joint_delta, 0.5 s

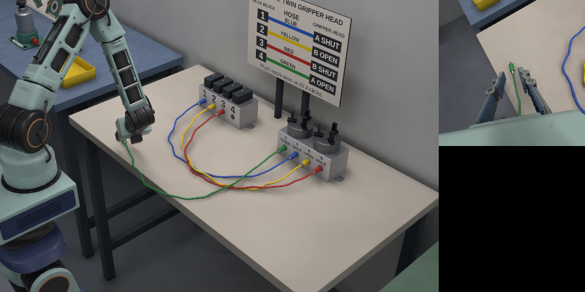R joints -22 47 -23 131 -72 -61 -167, 437 198 62, 24 69 -68, 95 -32 0, 36. Torso joints 439. Base. Camera -407 -1231 1156, 54 62 -57, 75 -66 0

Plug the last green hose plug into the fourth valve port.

R475552532457561514496492 B500500500
